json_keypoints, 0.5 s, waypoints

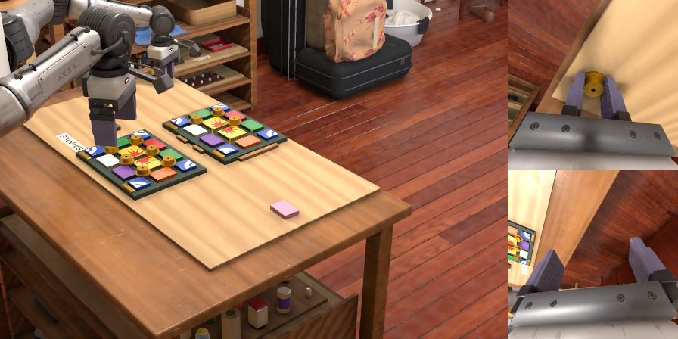R 460 -202 358, 0 0 -100, 0 -100 0, 94. L 241 780 28, 0 0 -100, -27 -96 0, 26. Base. Camera 941 -1415 991, -17 85 -49, 98 19 -1
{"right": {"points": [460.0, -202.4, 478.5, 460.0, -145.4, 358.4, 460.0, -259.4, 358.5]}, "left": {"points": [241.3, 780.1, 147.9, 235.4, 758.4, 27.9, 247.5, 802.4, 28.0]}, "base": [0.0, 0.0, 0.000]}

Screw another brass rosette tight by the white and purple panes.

{"right": {"points": [460.3, -201.8, 478.0, 460.4, -144.8, 358.0, 460.3, -258.8, 357.9]}, "left": {"points": [268.3, 741.6, 201.2, 267.8, 722.3, 81.3, 268.6, 759.8, 81.2]}, "base": [0.4, -0.2, 0.000]}
